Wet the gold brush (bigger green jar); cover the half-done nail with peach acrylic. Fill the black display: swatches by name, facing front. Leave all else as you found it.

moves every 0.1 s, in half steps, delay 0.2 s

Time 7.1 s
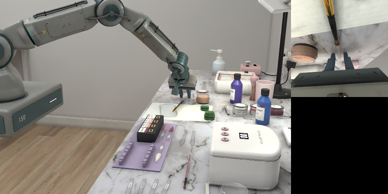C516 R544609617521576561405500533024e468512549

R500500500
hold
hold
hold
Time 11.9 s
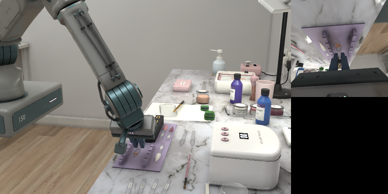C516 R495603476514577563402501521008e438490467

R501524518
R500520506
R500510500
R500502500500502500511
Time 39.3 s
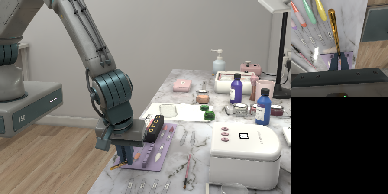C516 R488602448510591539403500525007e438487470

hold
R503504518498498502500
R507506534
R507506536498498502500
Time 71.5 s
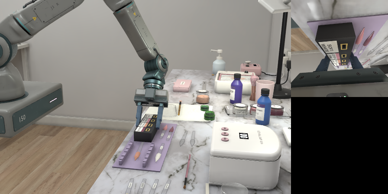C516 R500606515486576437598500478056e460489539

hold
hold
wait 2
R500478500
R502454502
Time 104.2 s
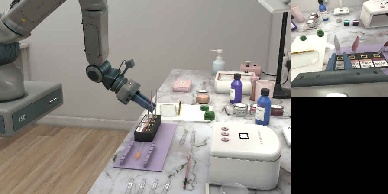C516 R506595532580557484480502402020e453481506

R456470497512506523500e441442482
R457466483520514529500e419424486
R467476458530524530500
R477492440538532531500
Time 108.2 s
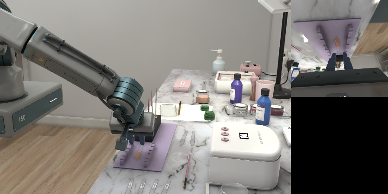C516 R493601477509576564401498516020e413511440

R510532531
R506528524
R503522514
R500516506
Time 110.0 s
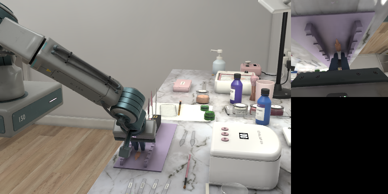C516 R495606484511576564401500517008e415511440

R465448537460464473500e475394544
R471458540456460471500e486398557
R483468539456460469500
R491474535456462469500
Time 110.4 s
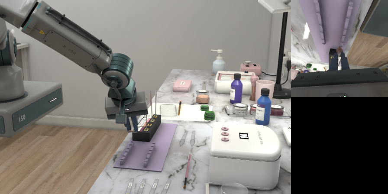C516 R488593489514588545402519493009e410489450

R498478532456462469500
R502480532456464471500
R504486526466472478500
R505492516477480484500e518456577
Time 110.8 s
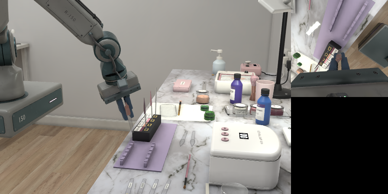C516 R487588497526595519416532457008e412468471

R505496510481484487500e517466571
R505496512481486487500e521466587
R503496516481486489500e526466604
R503500512485488493500e530474606
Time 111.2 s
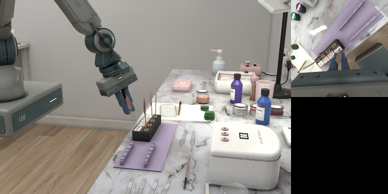C516 R487587501536593506428532439008e417460488

R502500506490492495500
R504494504492494495500
R502494506494494494500
R502498504494494494500
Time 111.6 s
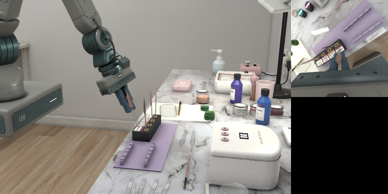C516 R488586503541591500435529430008e422455509

R506496504491494493500
R506496506492494495500
R502498506492494495500
R502500504492494495500
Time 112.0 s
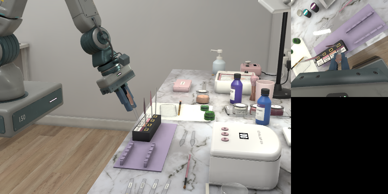C516 R489585504545589497440529426008e424455521

R504498506492492495500
R504498506492494495500
R507498508487490493500
R515498517477480484500e515514563
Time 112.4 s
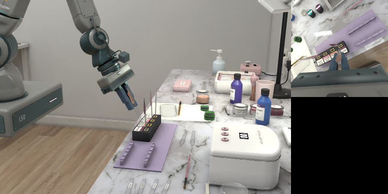C516 R490585505549587494445526421008e425456529

R524500522468472476500e522524583
R532502522462470475500e534540602
R540502523460468473500
R540504519466474476500
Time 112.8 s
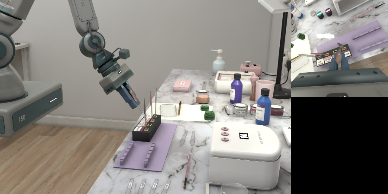C516 R494585509561578488461517409008e430461545

R533506512477482484500
R520506504489490491500
hold
hold
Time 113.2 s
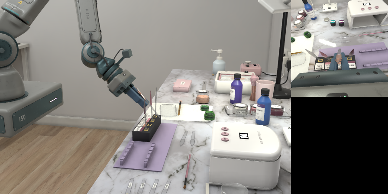C516 R501585512574565484479500402008e436471559

hold
hold
R496504502500504502500
R494508502500506502500
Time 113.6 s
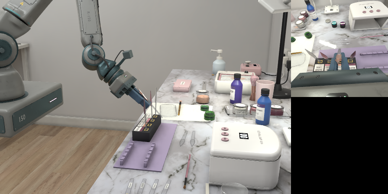C516 R502586512575564484479500402008e437471559

R496510502502506500500
R498508502502506500500
R498508500
R498510500
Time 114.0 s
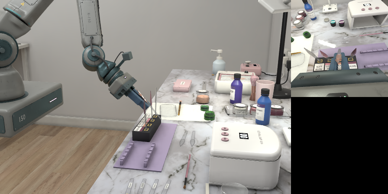C516 R501588512574565481475501403008e437472561

R500512500
R500510500
R500510500
R500510500
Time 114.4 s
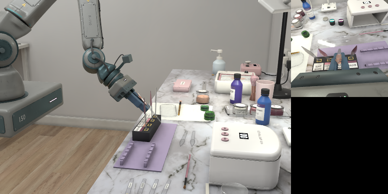C516 R501590513573565481474501403008e439474562

R500512500
R500510500
R500510500
R500512500
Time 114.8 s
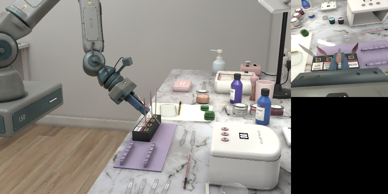C516 R501592513573565481474501403008e441476563

R500512500
R500510500
hold
hold
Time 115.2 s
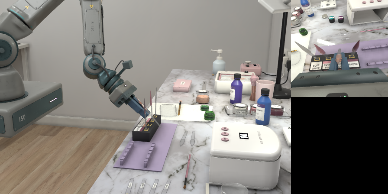C516 R501595513573565481474501403008e443479563

hold
R502482500503500508500
R502464500505500518500
R500460498508500529500
R500468500509500537500
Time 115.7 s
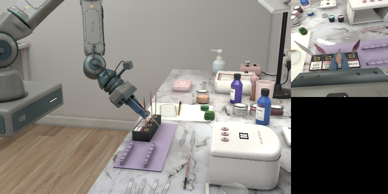C516 R501592513571568482474501403008e438472559

R500478498509500533500e465448412
R500486498506500526500e480468423
R500490500505500520500e486476421
R498492498505500520500
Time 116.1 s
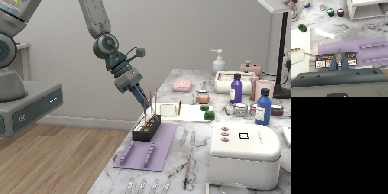C516 R501586513553584487474501403008e431461541

R498490498505500520500
R500492498506500522500
R498498500506498524500
R496502500508498525500
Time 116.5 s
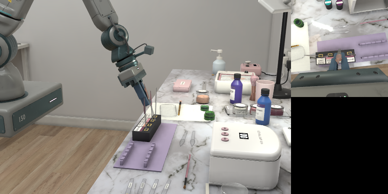C516 R501584513540591489474500403008e429458522

R496502502508500527500
R496502504508500525500
R498502504507500519500
hold
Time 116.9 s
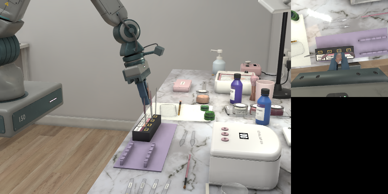C516 R500584513521598494474500403008e431461509

R500500500500500504500
hold
R500500500500500500500
R498502500
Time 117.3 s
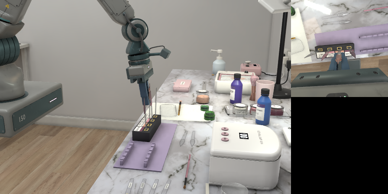C516 R500584513514599497474500403008e432462507

R498506500500500498500
R500510502
R500510502502500498500
R498508502
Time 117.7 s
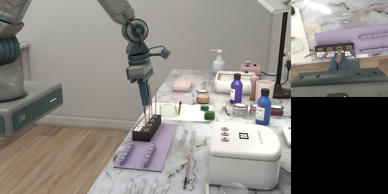C516 R500585513515599497474501403008e433462507

R498508500
R500510500
R500510500
R500510500
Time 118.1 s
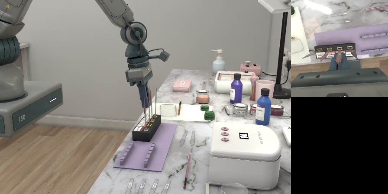C516 R500587513516599498474502403008e434463507

R500510500
R500512500
R500512500
R500510500
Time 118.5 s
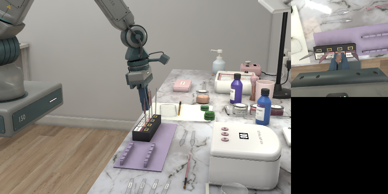C516 R500590513516599498474502403008e435464507

R500510500
R500510500
R500512500
R500510500
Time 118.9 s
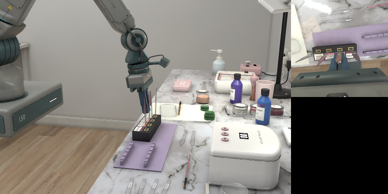C516 R500592513516599498474502403008e437465507

hold
hold
R500502500500500500512
hold
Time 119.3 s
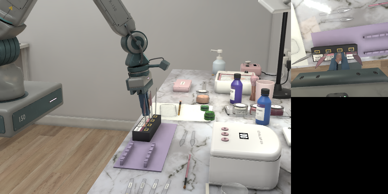C516 R500594513516599498474502403008e438466507

R500500500
hold
R494498500
R478494504
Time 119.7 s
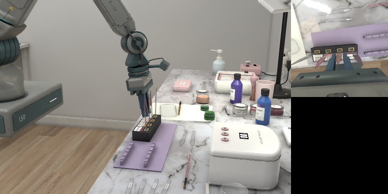C516 R500594513516599497474502403020e438466507

R463484509
R453466512498500496500
R455448511497500488504
R467436509494500478500
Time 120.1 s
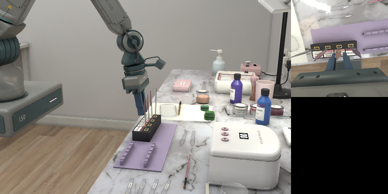C516 R494591515516599497474502403020e432461510

R480432505492500473504
R484432505490500469500
R486436503490500469500
R488444503492500475500
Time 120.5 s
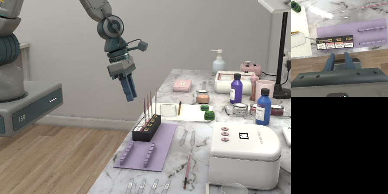C516 R488578516533594492475501403028e413451521

R492460503495500482500
R496480500
hold
hold
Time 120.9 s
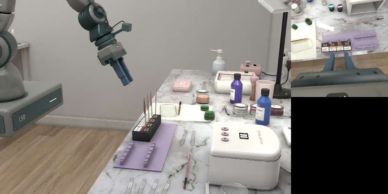C516 R485567517548587488475500403028e402447527

hold
hold
hold
hold
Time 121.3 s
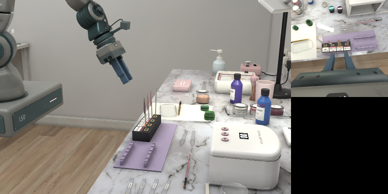C516 R485567517548587487475500403028e402447527

hold
hold
hold
hold
